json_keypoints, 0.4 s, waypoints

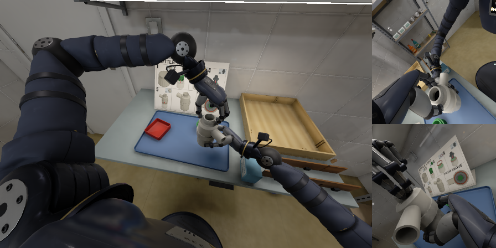R 434 104 122, -41 88 -24, 91 42 0, 61, tips 15 8 125, 24 84 125, 6 84 125, -10 42 56, -22 42 50. L 431 109 233, 0 1 -100, -7 100 1, 46, tips 15 -16 125, 23 -77 125, 6 -78 126, -10 -41 66, -22 -39 59. Camera 121 37 535, 60 31 -74, 46 -89 0
{"right": {"points": [483.4, -1.8, 150.3, 397.4, 86.6, 121.5, 470.5, 120.9, 121.7], "thumb": [15.2, 7.9, 124.6], "index": [24.0, 83.5, 125.3], "middle": [5.8, 83.8, 125.4], "ring": [-10.0, 42.4, 56.0], "little": [-21.7, 41.7, 50.4]}, "left": {"points": [430.8, 107.9, 353.3, 428.2, 141.8, 233.6, 433.2, 75.9, 233.0], "thumb": [15.2, -16.4, 124.5], "index": [23.3, -77.3, 125.3], "middle": [6.1, -77.7, 125.8], "ring": [-9.8, -40.6, 65.7], "little": [-21.8, -39.3, 59.1]}}

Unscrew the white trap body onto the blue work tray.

{"right": {"points": [483.5, -2.5, 150.5, 404.1, 89.0, 121.8, 463.8, 117.1, 122.0], "thumb": [17.9, 43.0, 117.7], "index": [22.8, 64.3, 122.2], "middle": [5.8, 66.7, 122.2], "ring": [-10.3, 41.8, 56.4], "little": [-21.3, 41.8, 50.3]}, "left": {"points": [431.0, 106.5, 353.2, 454.3, 131.5, 233.6, 408.1, 84.4, 232.9], "thumb": [15.2, -16.1, 124.5], "index": [23.3, -77.2, 125.3], "middle": [6.1, -77.6, 125.9], "ring": [-9.8, -40.6, 65.5], "little": [-21.6, -39.3, 59.2]}}
